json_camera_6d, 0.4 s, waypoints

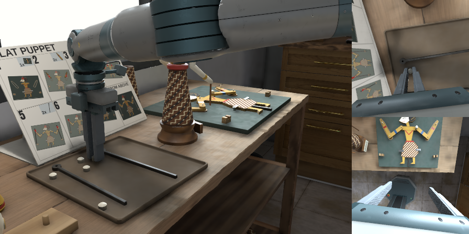R 393 -272 1096, 0 95 31, 64 -24 73, 128. L -194 90 841, -1 95 31, 80 19 -57, 15. Base. Camera 365, 0 -95 -31
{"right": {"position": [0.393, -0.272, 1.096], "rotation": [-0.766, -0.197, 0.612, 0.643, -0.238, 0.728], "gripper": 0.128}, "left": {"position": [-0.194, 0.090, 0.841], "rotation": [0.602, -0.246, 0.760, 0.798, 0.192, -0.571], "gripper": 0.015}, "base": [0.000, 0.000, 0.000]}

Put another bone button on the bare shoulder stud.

{"right": {"position": [0.393, -0.272, 1.096], "rotation": [-0.766, -0.196, 0.612, 0.643, -0.238, 0.728], "gripper": 0.128}, "left": {"position": [-0.194, 0.075, 0.836], "rotation": [0.602, -0.246, 0.760, 0.799, 0.193, -0.570], "gripper": 0.000}, "base": [0.000, 0.000, 0.000]}
